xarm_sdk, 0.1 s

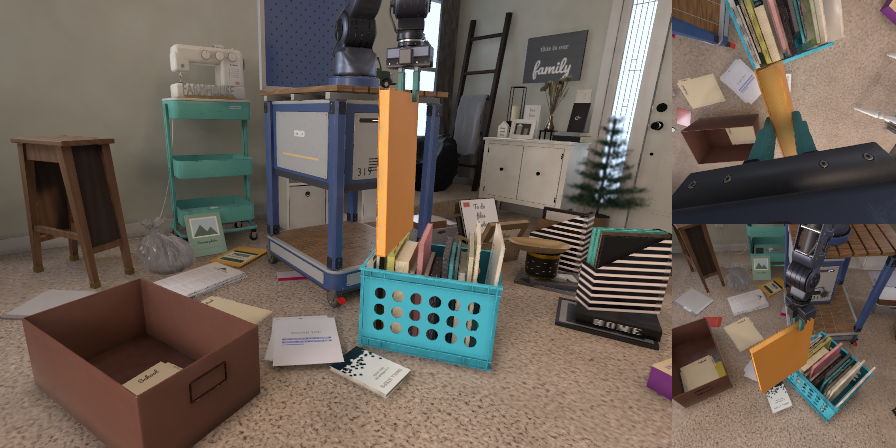R 679 -307 789, 2 2 -100, 86 51 3, 23. Camera 1470 -1081 743, -79 55 -27, 57 82 2
arm.set_servo_cartesian([679.1, -307.1, 788.7, 178.3, -0.1, 120.9])
arm.set_gripper_position(180)

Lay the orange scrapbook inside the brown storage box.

arm.set_servo_cartesian([668.4, -381.9, 773.4, 178.2, 0.3, 119.8])
arm.set_gripper_position(0)
